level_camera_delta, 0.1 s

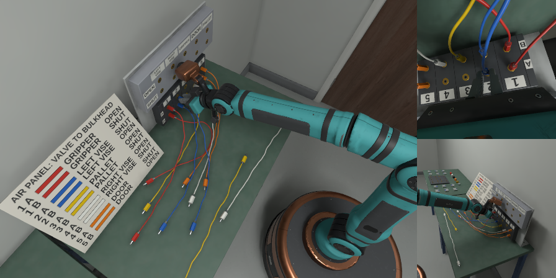R -81 790 624, -69 56 45, -55 0 -83, 14. Camera 897, 2 87 49, 100 -2 0

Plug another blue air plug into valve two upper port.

R496499502500500501486
